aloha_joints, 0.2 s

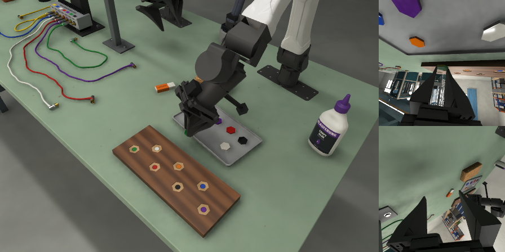R joints 36 -25 137 32 70 23, 228 -89 99, 26 60 -76, -39 78 48, 75. L joints -5 10 119 14 69 -25, 469 289 44, 59 -32 -74, 47 88 0, 22. Camera 783 636 545, -46 -52 -72, -75 66 2
[-0.084, 0.170, 2.081, 0.238, 1.197, -0.440, 0.29, 0.620, -0.440, 2.395, 0.554, 1.226, 0.404, 1.00]

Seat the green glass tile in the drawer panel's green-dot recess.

[-0.027, 0.224, 2.037, 0.148, 1.300, -0.271, 0.24, 0.620, -0.441, 2.395, 0.554, 1.226, 0.404, 1.00]
